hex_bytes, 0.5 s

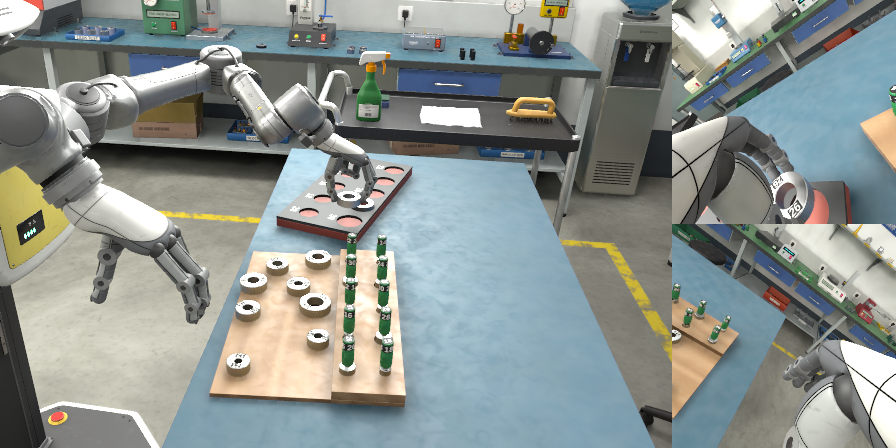R -207 433 638, 0 100 0, 99 0 -15, 104, tips 9 -10 133, 25 112 135, 7 113 135, -11 113 131. L 50 598 1300, 3 100 0, -99 3 -16, 46, tips 13 -19 134, 26 -80 136, 7 -82 136, -11 -47 60. Base. Camera 694, 2 46 89, 100 -3 0

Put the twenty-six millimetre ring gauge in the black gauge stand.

8058038008008008000008008008008008008008008008008008008003094F18697FE7D561BB3B800800800800800800800800800800800800800800800
